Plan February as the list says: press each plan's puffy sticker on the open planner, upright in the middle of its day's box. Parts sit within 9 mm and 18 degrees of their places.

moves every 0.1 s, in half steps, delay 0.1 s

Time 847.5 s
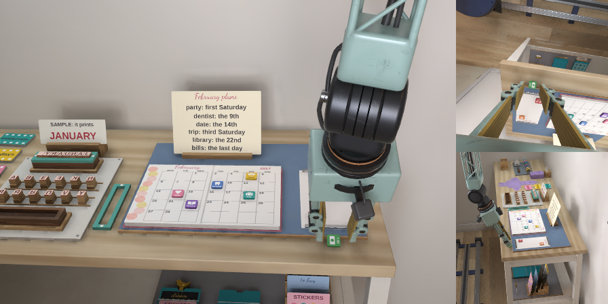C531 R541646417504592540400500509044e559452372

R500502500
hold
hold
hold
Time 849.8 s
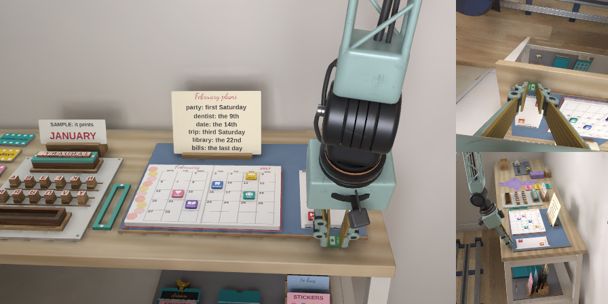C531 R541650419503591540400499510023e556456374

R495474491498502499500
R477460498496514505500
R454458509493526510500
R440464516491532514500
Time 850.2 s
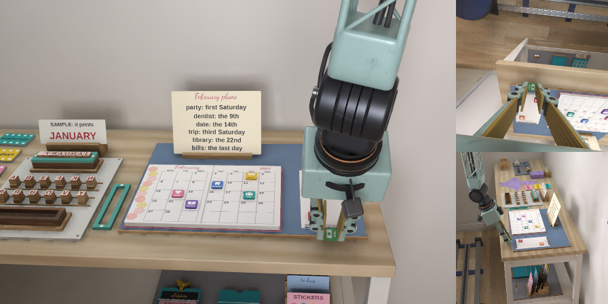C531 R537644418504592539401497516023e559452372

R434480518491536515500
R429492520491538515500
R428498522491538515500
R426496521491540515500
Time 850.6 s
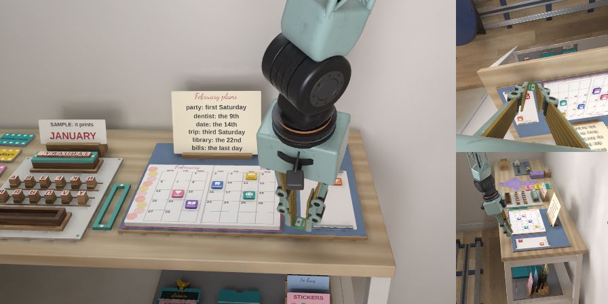C531 R522640422505595530411490545023e560452373

R426496521492542518500
R425498520490544517500
R414500524488548516500
R401500527486554516500
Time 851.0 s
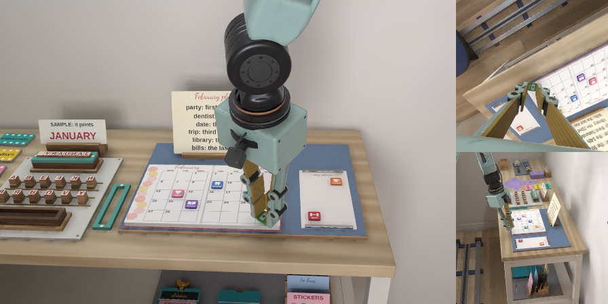C531 R505640427504598522433486573023e557458377

R394502530486562516500
R386504533485566517500
R380508535484570515500
R378510534483572512500
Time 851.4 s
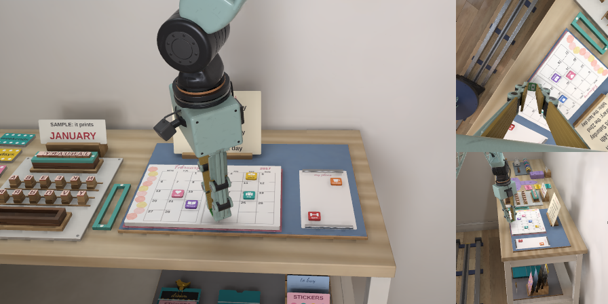C531 R481640434503600509475492597023e549471384

R396510529486560511500
R426508521491542509500
R459508512496524509500
R485514504
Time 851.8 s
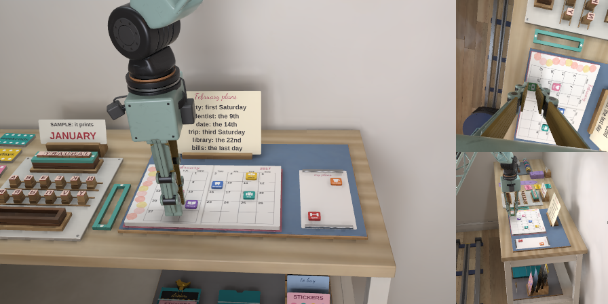C531 R465641438501600500508500600023e543484389

R499516502
hold
hold
hold
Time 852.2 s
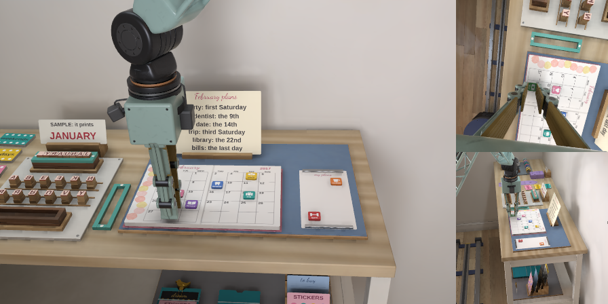C531 R464643439499600500509500600023e543484390

hold
R502510501
R503516503
R500516504
R501508503500500500510
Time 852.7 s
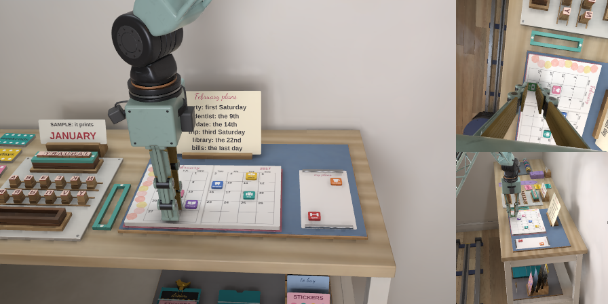C531 R465646439500600500509500600023e542486391

hold
hold
hold
R500500500
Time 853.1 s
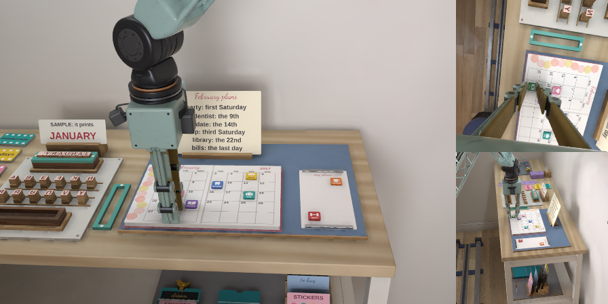C531 R465646439500600500509500600033e542486391

R500492500
R500484500500500500490
R500484500500500500467
hold
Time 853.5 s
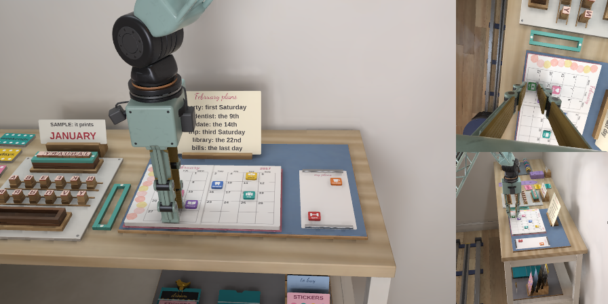C531 R465644439500600500509500600033e543485390

hold
hold
hold
R498502499498502499500
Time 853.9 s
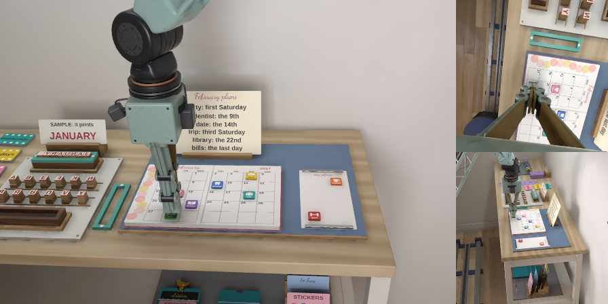C531 R465643439500600500509500600000e543485390

R495504496487502500500
R493508492477500502500
R495510496479500502500
R498510499
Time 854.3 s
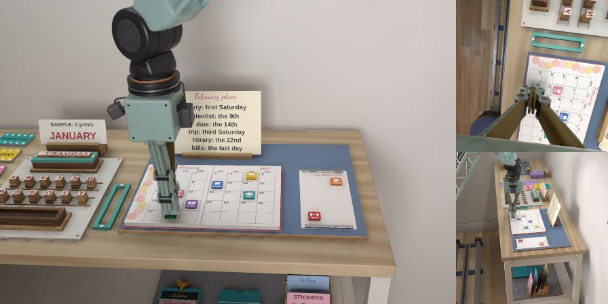C531 R464644438499600491510509599000e543490395

R498508499
R501508498
hold
hold
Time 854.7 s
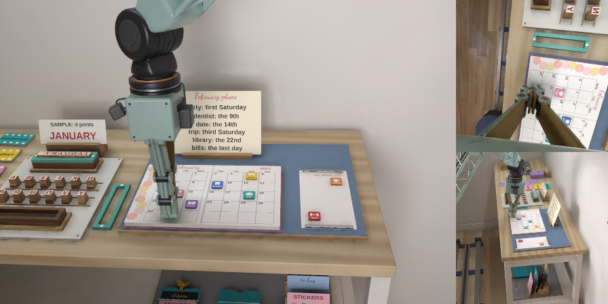C531 R464646438499599488510512599000e543491396

R500492500
R500476500500500500540
R500458500502500501540
R500446500504500500540
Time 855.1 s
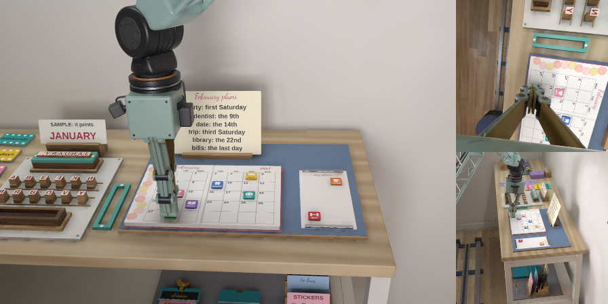C531 R464643438499599488510512599000e544488395

R500432500509500500540
R500418500512498499540
R503408499512498497540
R500414500511500496540
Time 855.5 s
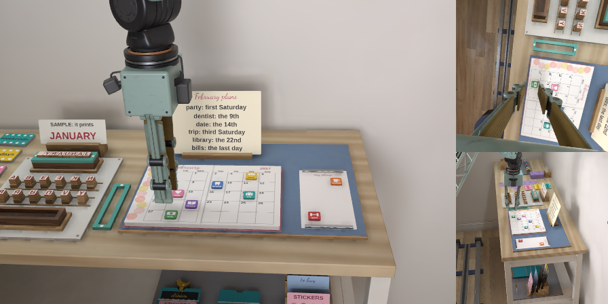C531 R464630438498600494509506599044e547479390

R499436502508500497540
R499458502505500498540
R500484500501500498540
R498496499499500497540
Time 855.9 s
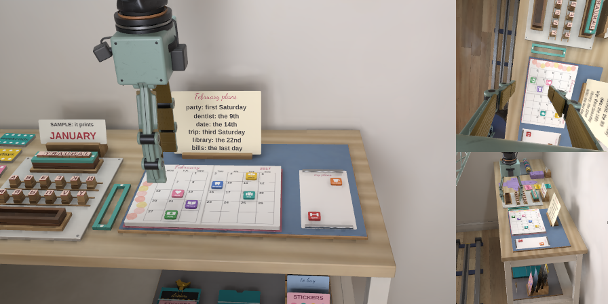C531 R464615438499600500509500600108e550470385

R500502500501500498540
R500502500500500500540
R501500498500500500532
hold
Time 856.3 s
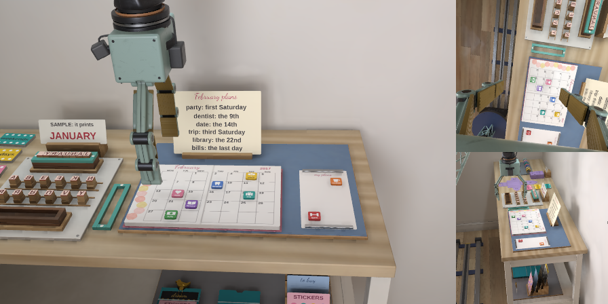C531 R464615438500600500509500600166e550470385

hold
hold
hold
hold
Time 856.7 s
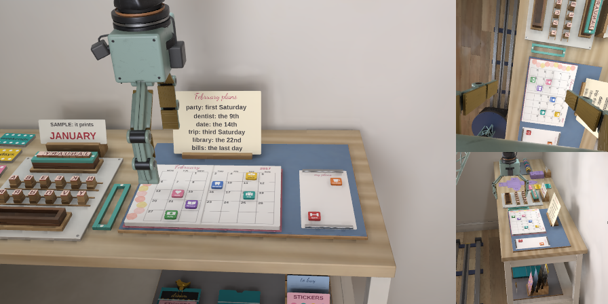C531 R464615438500600500509500600176e550470385

hold
hold
hold
hold
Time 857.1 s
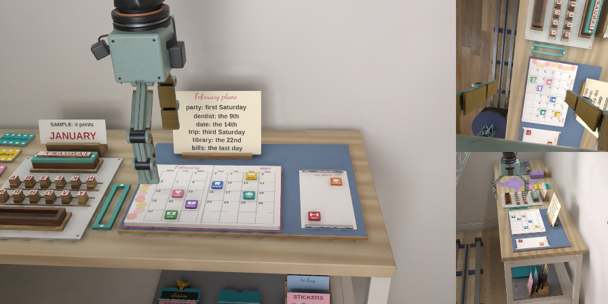C531 R464615438500600500509500600176e550470385

hold
hold
hold
hold
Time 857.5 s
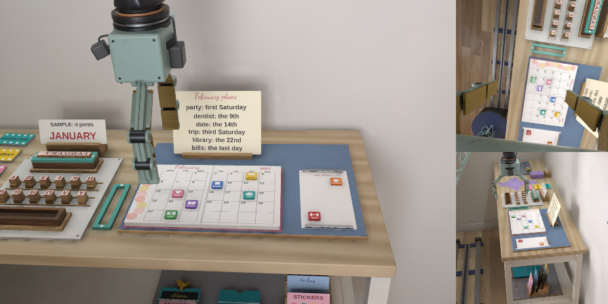C531 R464615438500600500509500600176e550470385

done
